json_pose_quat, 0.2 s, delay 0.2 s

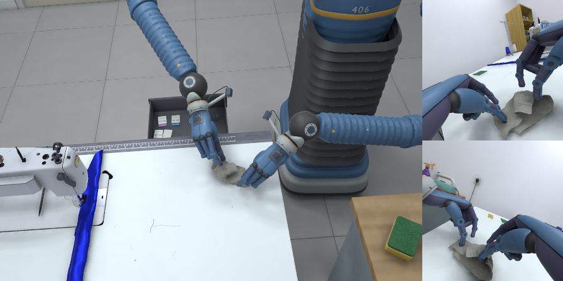R 636 -478 160, 45 38 -81, 89 -13 43, 8, tips 17 25 144, 15 61 142, 6 35 80, -9 31 71. L 690 -413 131, 6 -58 -81, -85 40 -35, 10, tips 15 -22 144, 15 -61 142, 6 -33 80, -9 -31 70. Camera 1383 -429 1148, -64 -6 -77, -3 100 -5
{"right": {"position": [0.636, -0.478, 0.160], "rotation": [0.017, 0.687, 0.658, 0.307], "gripper": 0.008, "thumb": [0.017, 0.025, 0.144], "index": [0.015, 0.061, 0.142], "middle": [0.006, 0.035, 0.080], "ring": [-0.009, 0.031, 0.071]}, "left": {"position": [0.690, -0.413, 0.131], "rotation": [0.126, 0.473, -0.826, 0.281], "gripper": 0.010, "thumb": [0.015, -0.022, 0.144], "index": [0.015, -0.061, 0.142], "middle": [0.006, -0.033, 0.080], "ring": [-0.009, -0.031, 0.070]}}

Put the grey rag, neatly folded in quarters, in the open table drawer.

{"right": {"position": [0.645, -0.473, 0.133], "rotation": [0.015, 0.687, 0.659, 0.305], "thumb": [0.015, 0.022, 0.144], "middle": [0.006, 0.035, 0.081]}, "left": {"position": [0.691, -0.414, 0.125], "rotation": [0.124, 0.472, -0.826, 0.281], "gripper": 0.017, "thumb": [0.007, -0.013, 0.143], "middle": [0.007, -0.034, 0.081]}}
